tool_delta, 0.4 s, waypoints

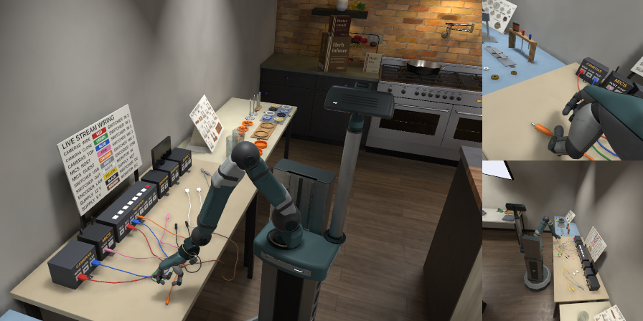R -240 1133 1075, -4 95 -31, -99 0 11, 14, tips 17 26 106, 17 68 108, 7 44 74. Base. Camera 2043, 2 48 88, 100 -3 0

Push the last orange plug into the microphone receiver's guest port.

R501500520501500498499t500500500i500500500m500500500 B500500500
